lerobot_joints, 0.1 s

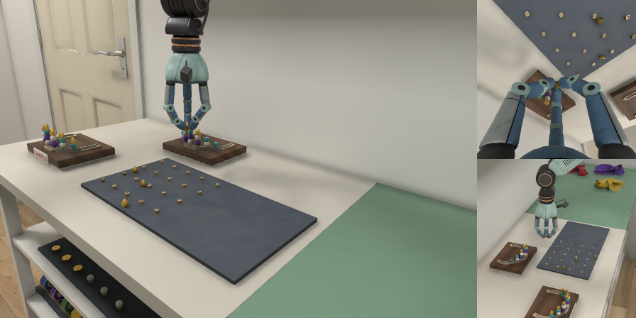R joints -14 38 86 -2 48 -93, 540 134 116, 0 0 -100, -31 95 0, 8, tips 0 -11 146, 11 6 146, -10 6 146. Torso joints 286. Base. Camera 57 -414 303, 72 60 -35, 65 -76 4
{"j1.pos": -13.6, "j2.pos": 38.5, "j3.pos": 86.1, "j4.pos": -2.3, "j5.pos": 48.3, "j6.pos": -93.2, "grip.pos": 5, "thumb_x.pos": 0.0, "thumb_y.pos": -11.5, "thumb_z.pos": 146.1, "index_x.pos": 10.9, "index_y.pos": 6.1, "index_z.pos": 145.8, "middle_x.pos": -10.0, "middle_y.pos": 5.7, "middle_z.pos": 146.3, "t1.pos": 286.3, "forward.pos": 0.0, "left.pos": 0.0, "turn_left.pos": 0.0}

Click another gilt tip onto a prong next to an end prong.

{"j1.pos": -17.1, "j2.pos": 44.8, "j3.pos": 73.3, "j4.pos": -2.8, "j5.pos": 54.5, "j6.pos": -93.1, "grip.pos": 0, "thumb_x.pos": 0.0, "thumb_y.pos": -6.9, "thumb_z.pos": 144.0, "index_x.pos": 4.8, "index_y.pos": 2.6, "index_z.pos": 142.8, "middle_x.pos": -3.7, "middle_y.pos": 1.8, "middle_z.pos": 143.1, "t1.pos": 286.3, "forward.pos": -0.1, "left.pos": 0.2, "turn_left.pos": 0.0}
